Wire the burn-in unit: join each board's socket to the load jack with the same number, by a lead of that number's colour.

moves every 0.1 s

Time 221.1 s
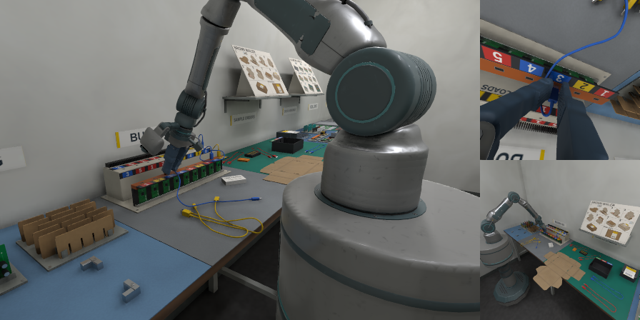C515 R434575466459590512455491411014e501443414

R499505498
hold
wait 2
R498505498
hold
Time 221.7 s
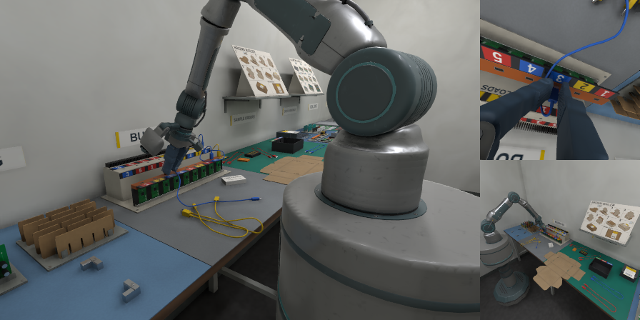C515 R434576466459590512455492411014e501444414

R498505497
R500505497
R501506497
hold
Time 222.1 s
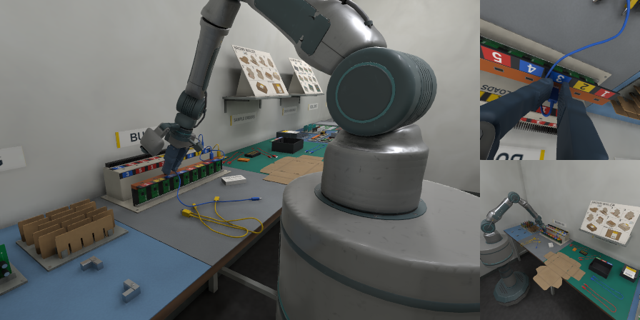C515 R434576466458590512455492411014e501444414

R501507498
R500507498
R499507498
hold
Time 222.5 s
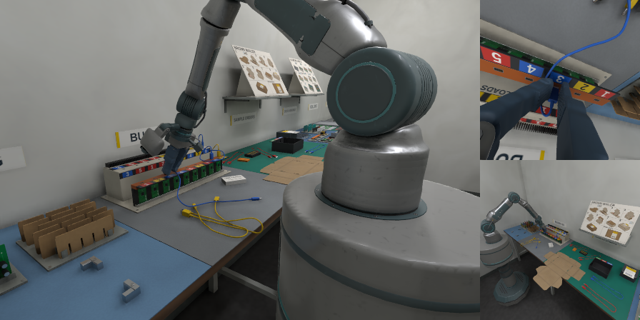C515 R434576466459590512455492411014e501444414

R499507497
hold
hold
hold
hold
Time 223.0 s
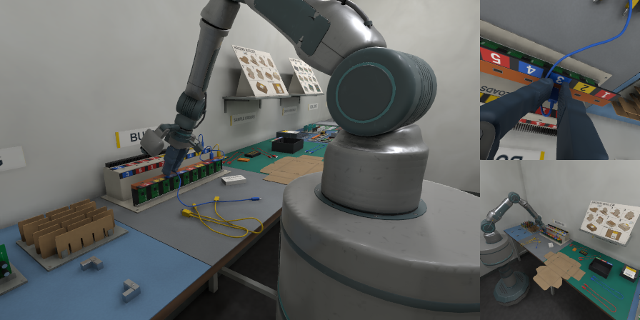C515 R434577466459590512455492411014e501444415

hold
R500506497
R500507497
R500509497
R499510497
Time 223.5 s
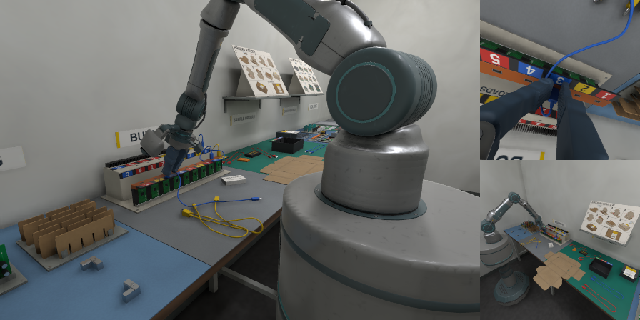C515 R434577466458590512455492411014e501444415

R500511496496499495500
R501511496494499490500
R502511495493500487500
R502511496493500488500
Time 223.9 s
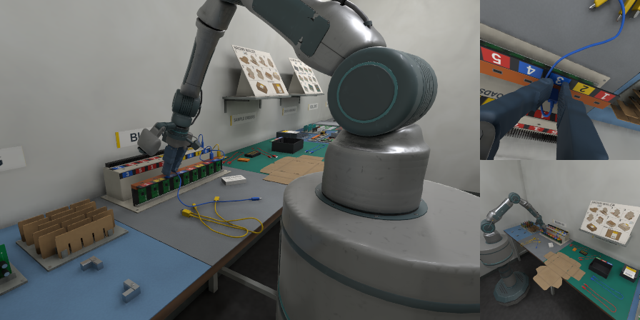C515 R434577466469595508454493411014e499446414

R502511496494500492500
R502511497
hold
hold
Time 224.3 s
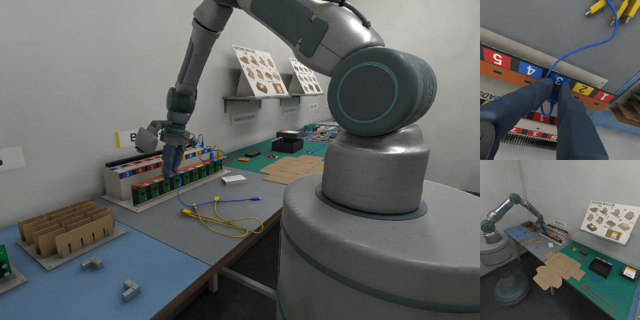C515 R435577465474596505454493411014e498447415

R501506498
R501501498498500498511
R501500498
R500500499
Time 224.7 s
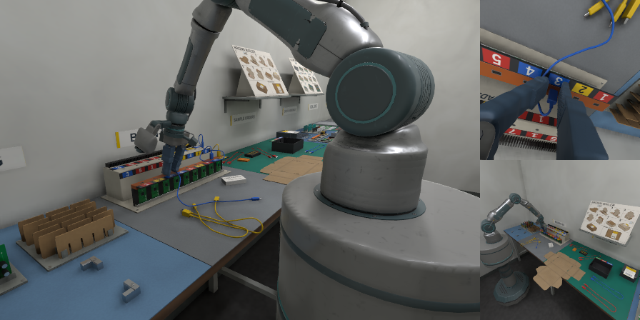C515 R434577465475597504454492411025e498447414

hold
hold
R501497499
R501496499
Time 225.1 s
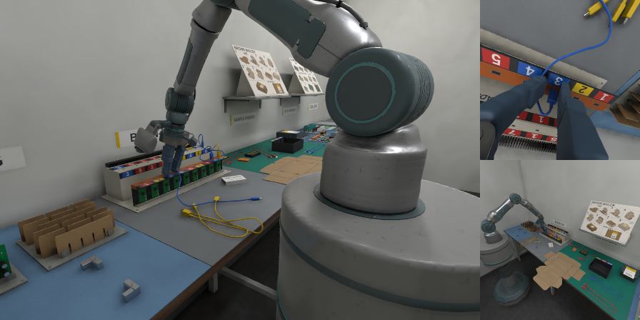C515 R434577465476597504454492412025e498447415

hold
hold
hold
R501498499
R502496498
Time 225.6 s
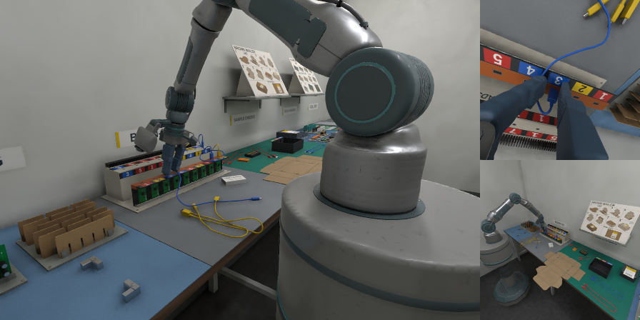C515 R435576465476597504454492412025e498447414

R504491496
R508486495
R514480492499499498500
R522475490499498496500
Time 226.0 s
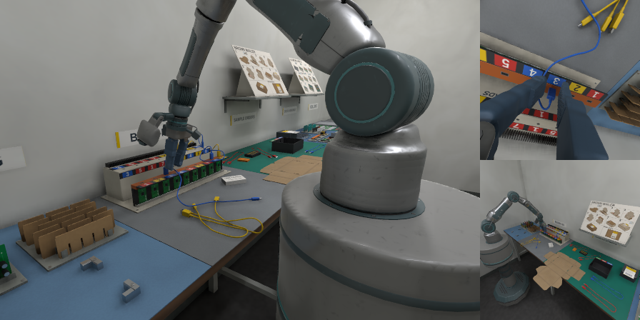C515 R439570463477597503455492411025e501442412

R533472488499496494500
R544472487498494490497
R553476487497492485500
R557483488497490481500
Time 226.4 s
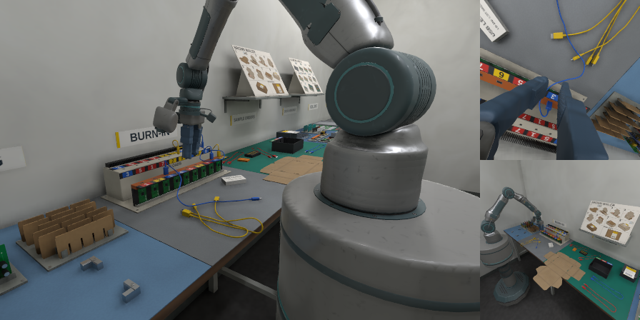C515 R458560458493600499463496407022e509432407

R559492490496488476500
R559500492496486471500
R557508496496484467500
R556513498497483463500
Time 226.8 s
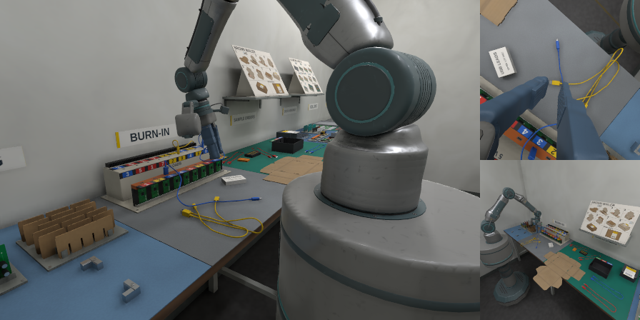C515 R482561456534594497483502401022e508433407

R555516500497482460500
R553516500498482459500
R547518501498483461500
R540520501498485465500
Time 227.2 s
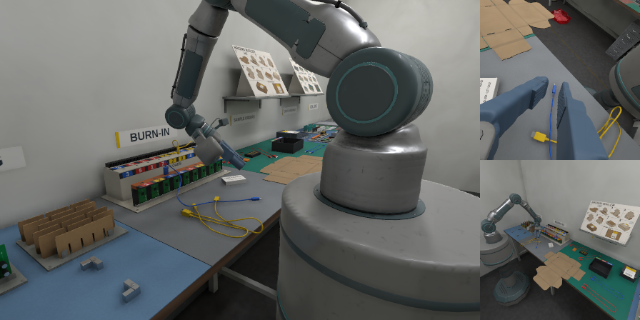C515 R503568457578562508509501400022e495448413

R531524500498488472500
R523529500498492480500
R514532499497496488500
R509533499497499494500
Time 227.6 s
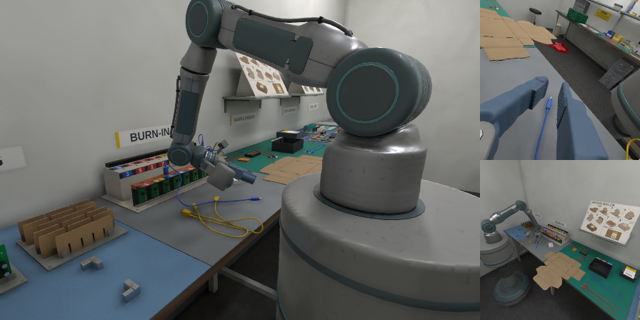C515 R511581457590541514518493402022e486468419

R506529499498501497500
R505524499499501498500
R503516499
R502510499
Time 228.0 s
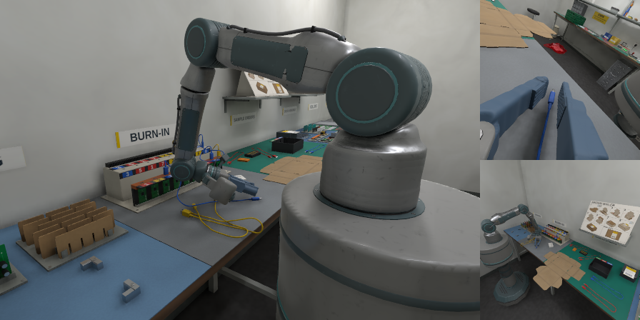C515 R513590457591539512517491402022e484479422

hold
hold
hold
R500500499
R499502500499499500500
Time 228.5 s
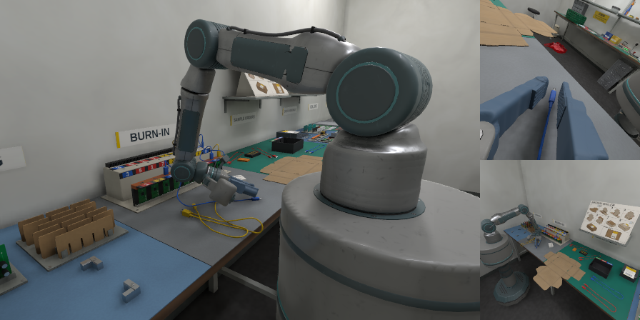C515 R513591457591539513517492402022e484480422

R499504500
R500505499
R501505499
R500504499
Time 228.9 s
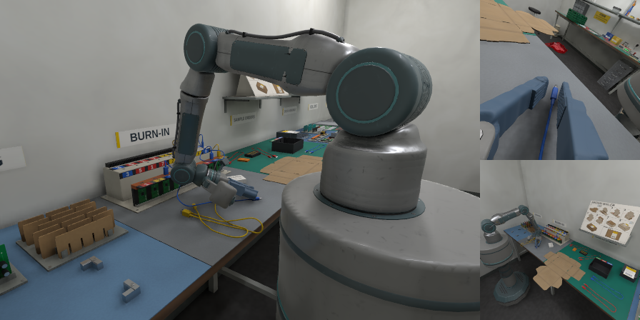C515 R513594457591539513518491402022e483482423

R500504499
R500505499
R501505499
R501499499
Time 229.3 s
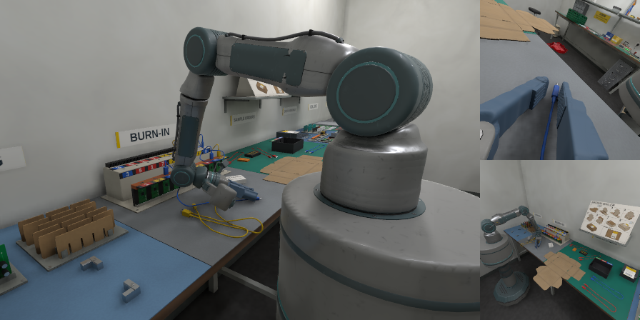C515 R513595457591539513518491402021e483484423

hold
hold
hold
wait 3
R504499499
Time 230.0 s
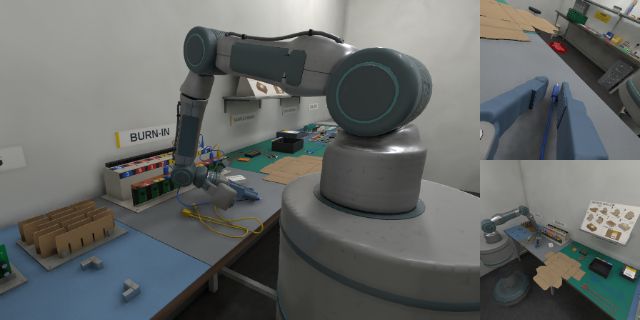C515 R513595457591539513518491402022e483483423

R507499499500501500500
R507499500
hold
R501499500
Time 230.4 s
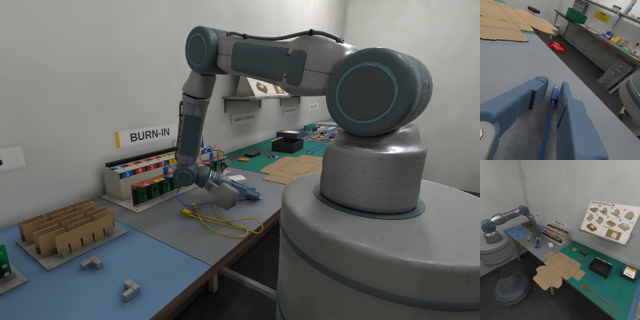C515 R515595458591539512517491402022e484483424

R501499500500500500478
hold
hold
R500499499
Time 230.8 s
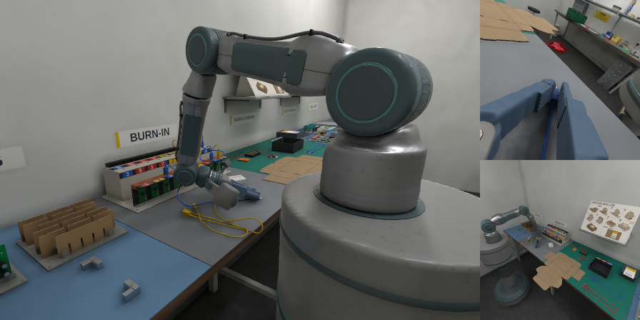C515 R515595458591539512517491402010e484483424

hold
hold
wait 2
R500495499
R500491499
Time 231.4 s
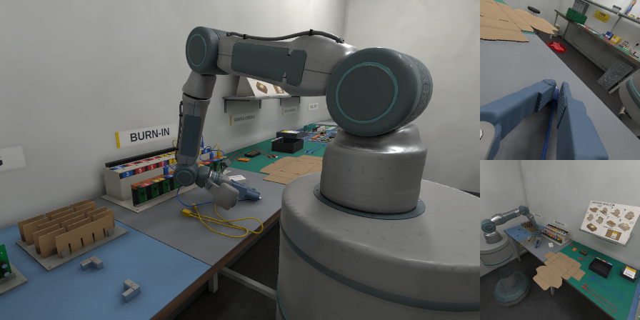C515 R515594458591539512517491402009e484482424

R498483497500501502500
R494475495500503506500
R485465491499507513500
R477458487498510520500
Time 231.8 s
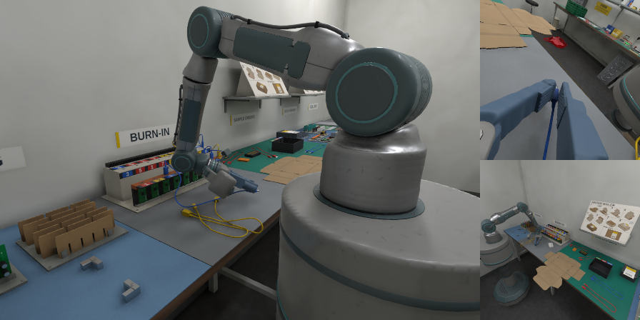C515 R511585456588548508514492401009e487470421

R466454484498512528500
R457454483498512533500
R448457485499511535500
R441463489500510535500
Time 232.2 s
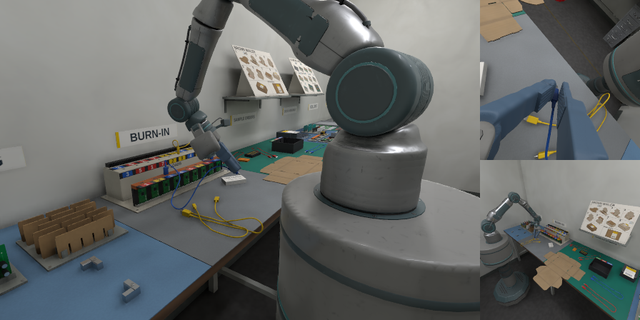C515 R494567450559581495502493400009e500442410

R434471493500507533500
R429476497501505531500
R426479499501503529500
R425480500502503528500
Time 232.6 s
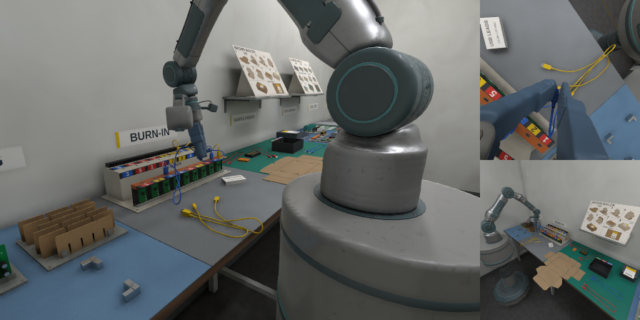C515 R466556448518598493497493400009e506431403

R425482501502502527500
R426483503502502525500
R427487507503502523500
R428492510503503521500
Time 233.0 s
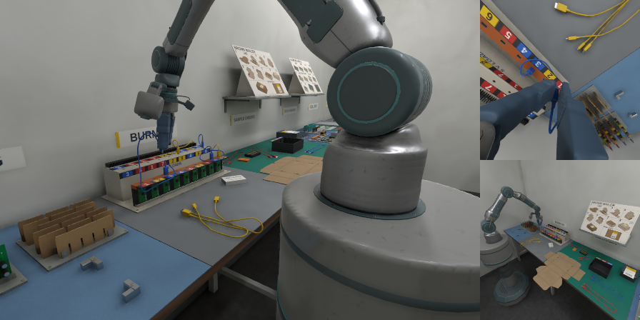C515 R435550449484599496496495400009e504431401

R433500513502503518500
R441507516502502515500
R453515516502502511500
R464520514501502508500
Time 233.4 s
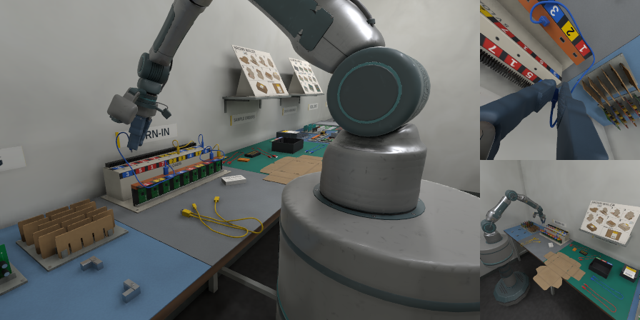C515 R410553455465594499493496400009e495441405

R476523510501501505500
R485523507
R491518505
R495513503
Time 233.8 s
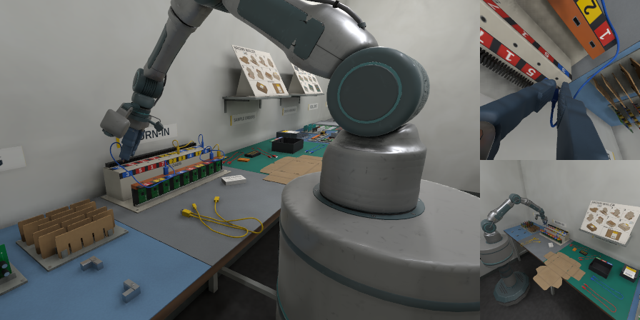C515 R402562459461592499493496400009e490450409

R498507501
R500504499
hold
R501499499
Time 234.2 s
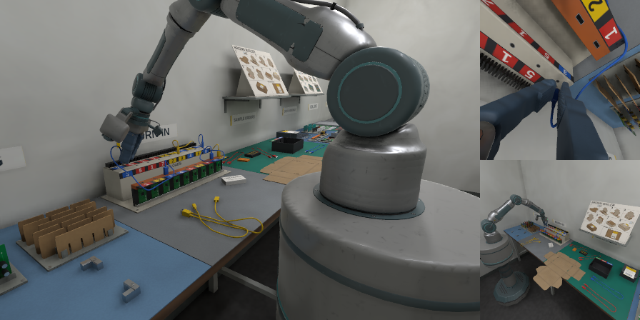C515 R401564460461592500493496400009e489452410

hold
hold
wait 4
R501500499
R502502499500500501500
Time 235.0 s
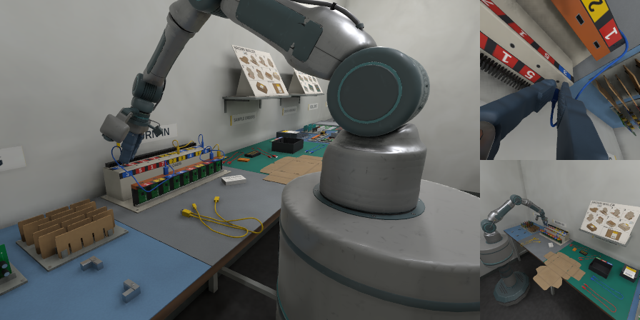C515 R401565460461592500493496400009e489452410

R503503498
R503504498
R501503499
R499504500
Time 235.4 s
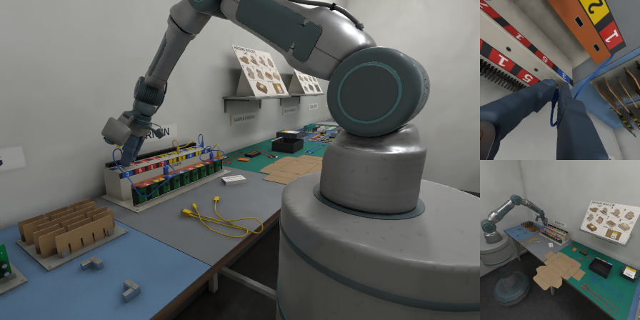C515 R402567459460592500493496400009e489453410

R498503500
R499503499
R501504499
R501506499
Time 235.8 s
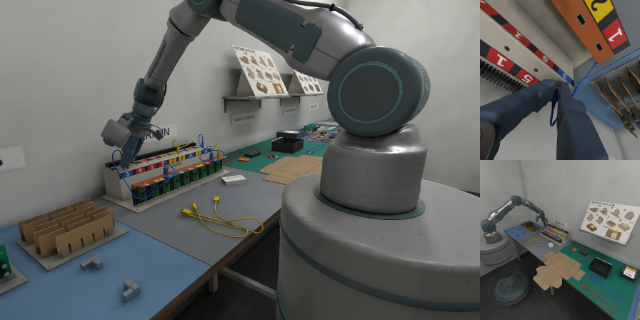C515 R401568460459591500493497400009e488454411

R501508499
R501510499
R501513499
R501515499
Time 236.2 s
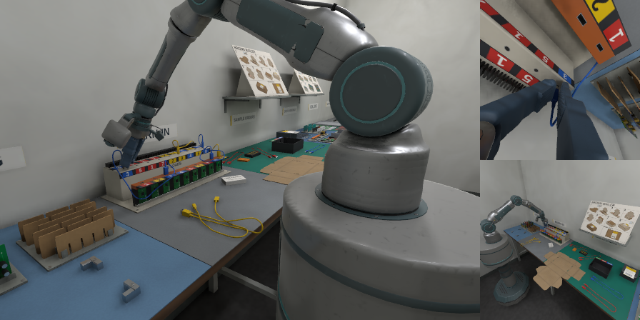C515 R401568460458591500493497400009e488454411

R501517498
R501518498499500495500
R502519498498500491500
R502513498499500490500
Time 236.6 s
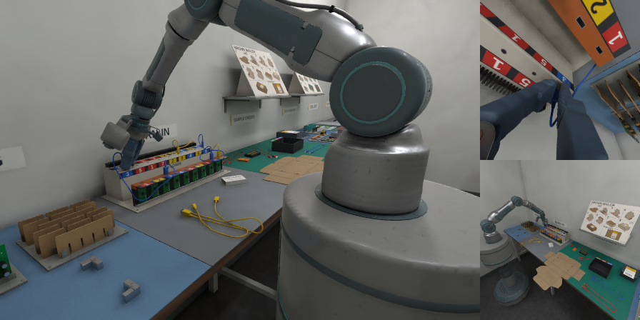C515 R402570459464593499493497400009e486456411

R503511499499500491500
R503511499499500493500
hold
hold
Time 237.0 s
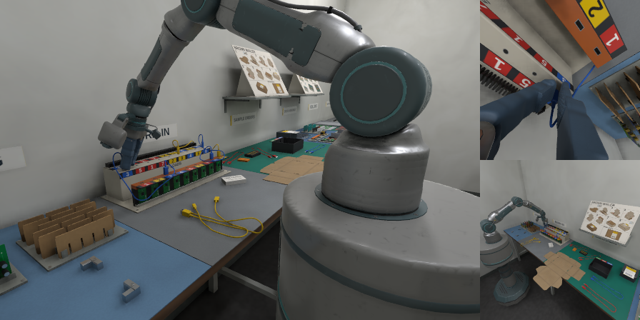C515 R402570459469595500493497400009e485458411

R502506499
R502502499499501497511
R501501499
hold
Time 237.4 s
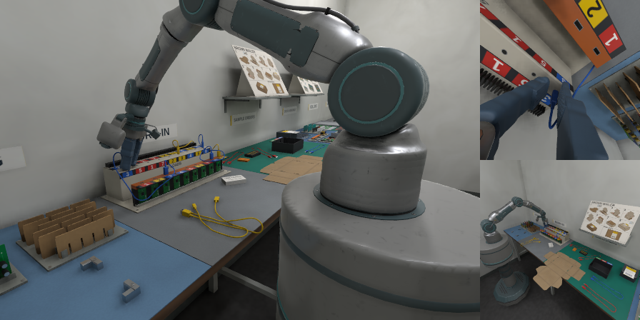C515 R402570459471596499492496400020e485458411

hold
R502498499
hold
R501496500
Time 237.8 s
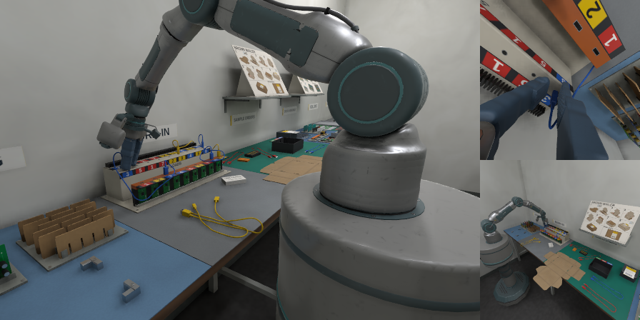C515 R402570459472596499492496400020e485458410

hold
hold
hold
R502497499
R503495498
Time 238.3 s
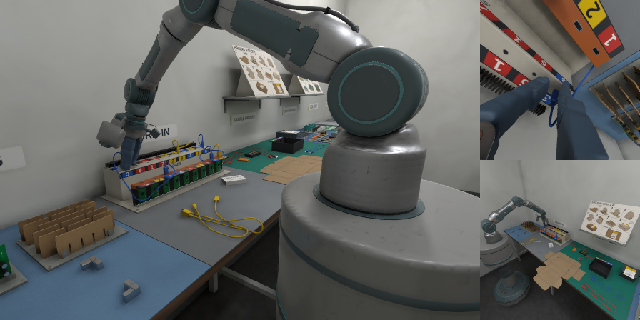C515 R402570459472596499492496400020e485458410

R506490498
R511485497501499499500
R520479495502498497500
R530475492503496493503
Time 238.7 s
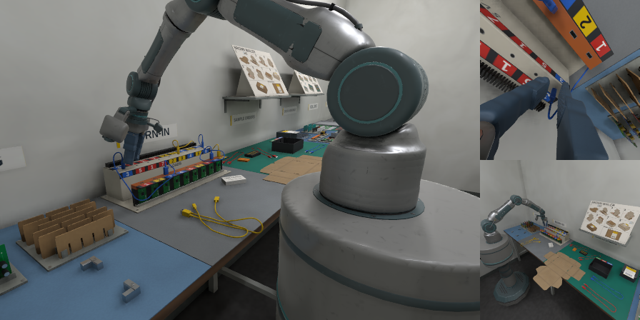C515 R406564458473596500493498400020e488451408

R543474489506493487500
R553475487509491482504
R562477484512488477500
R569478483514485473500
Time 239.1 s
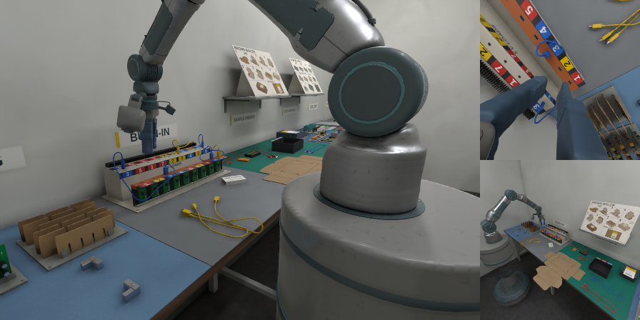C515 R428554454495599510507510401024e495437400

R570481484516483470500
R568484487518482469503
R561492492520479467500
R553500497522476466500
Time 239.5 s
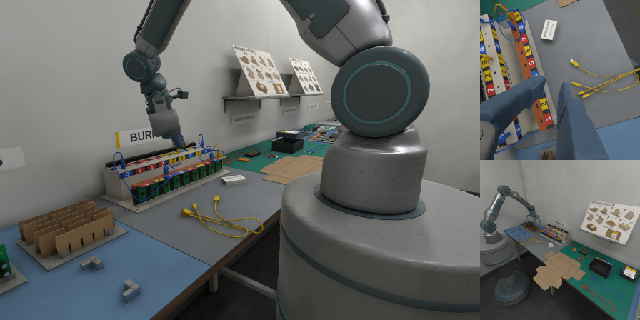C515 R456548449529588539541525412027e498428388

R543511503523472465500
R535519507522469465500
R528525510520466468500
R525528510516464472500
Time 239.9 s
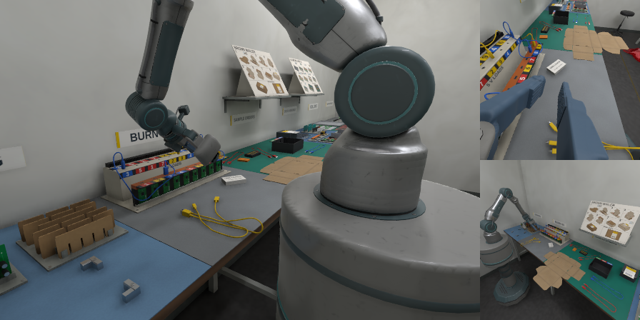C515 R471555452537552577583518448027e487437385

R522531509511466478500
R519534508506471484500
R515537506501479489500
R511538505499487493500
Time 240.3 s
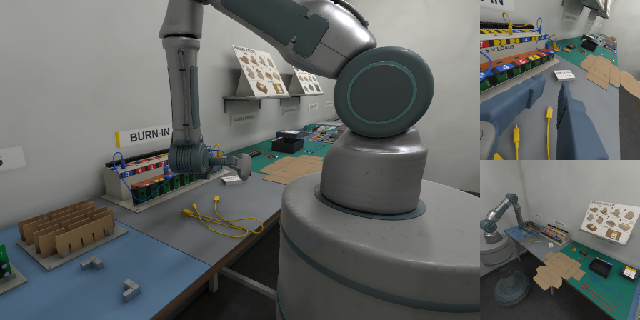C515 R479569456511537592599498489027e478451393

R507538505498494496500
R504537505498499497500
R502533504
R502527502499501498500
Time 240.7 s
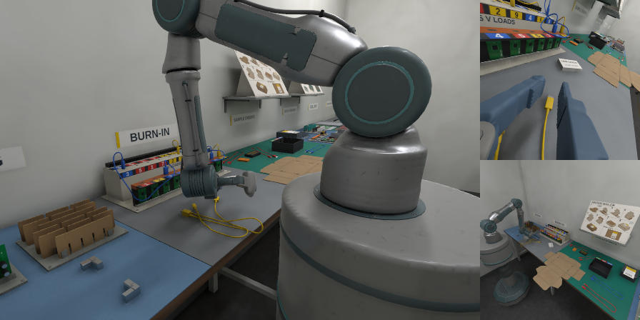C515 R480585458509538592600493493027e473466400

R502518501
R501510501
R501504501499500500500
hold
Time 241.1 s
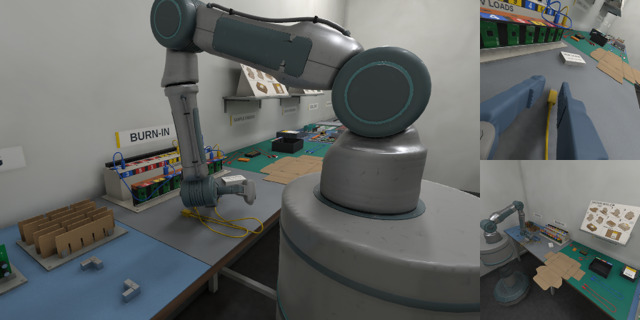C515 R481591459510539592599492493027e471472402

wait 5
R501499500
hold
hold
hold
R501500500
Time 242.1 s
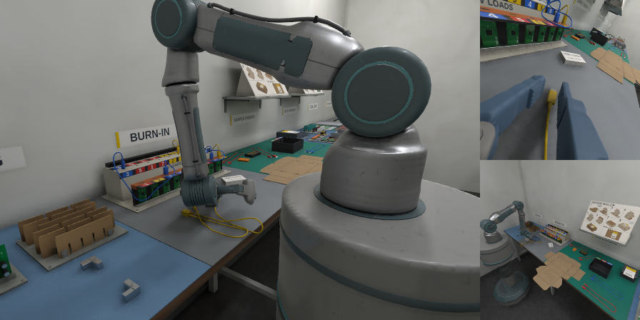C515 R481591459510539592599491493027e472471402

R502502501500499500500
R502504501
R502504500
R500504499
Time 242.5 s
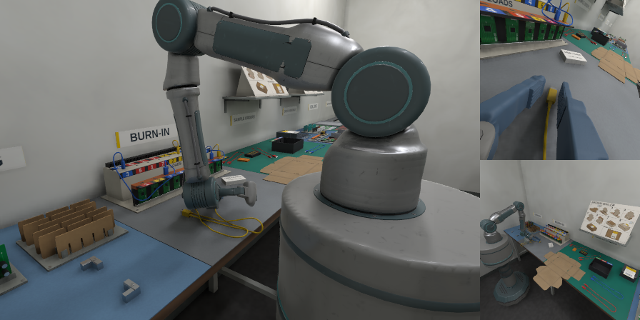C515 R481593459509539592599491494027e471473403

R500505499
R501505500
R501505500
R501499500
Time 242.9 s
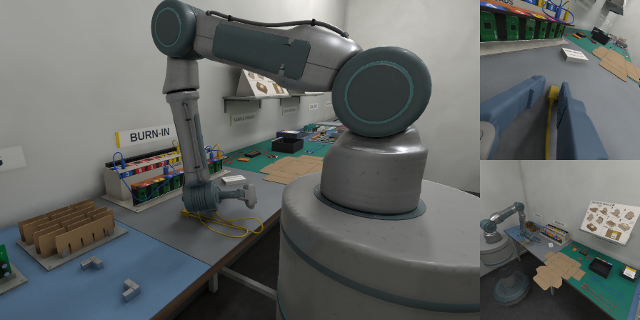C515 R481595459509539592600492494027e471475403

hold
hold
hold
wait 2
R501499500500499499500
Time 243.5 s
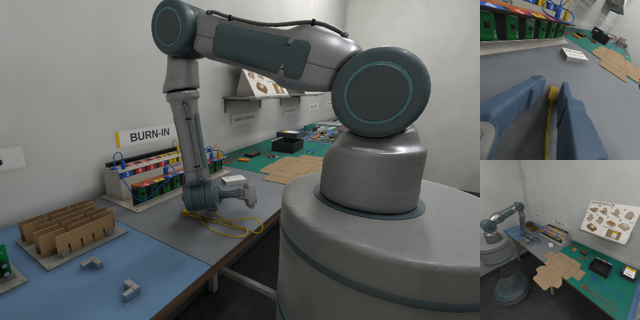C515 R481594459509539592599492494027e471475403

R501499501
R500499501
hold
R500499501
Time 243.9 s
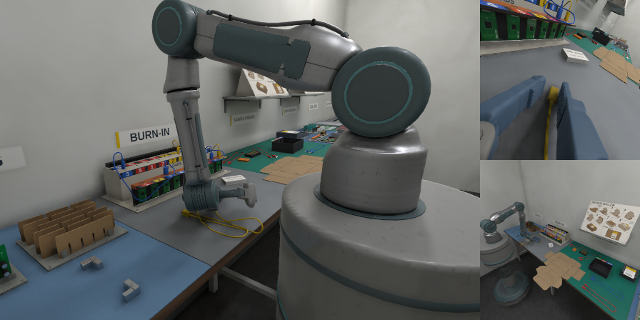C515 R481594460508539592599491495027e471475404

R500499501500500500473
hold
hold
R501499499
